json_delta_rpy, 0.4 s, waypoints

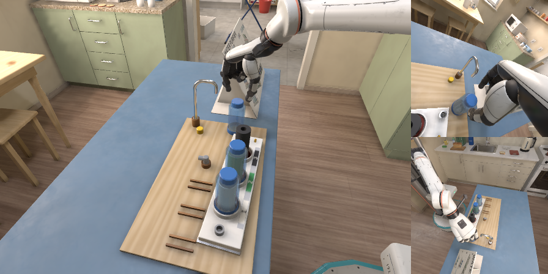R 643 -416 178, 1 0 -100, 87 -50 1, 42, tips 22 23 176, 21 110 178, 9 62 105, -14 57 94, -30 56 84. Base. Camera 543 294 606, 22 -72 -66, -96 -28 -2

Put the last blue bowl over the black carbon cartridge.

{"arm": {"position": {"x": -2.4, "y": 3.9, "z": -14.2}, "grip": 0.25, "thumb": {"thumb_x": 0.0, "thumb_y": 6.0, "thumb_z": 0.0}, "index": {"index_x": 0.0, "index_y": -4.0, "index_z": 0.0}, "middle": {"middle_x": -0.2, "middle_y": 0.5, "middle_z": -0.1}, "ring": {"ring_x": -0.1, "ring_y": 0.1, "ring_z": 0.0}, "little": {"little_x": 0.4, "little_y": -0.1, "little_z": 0.0}}}
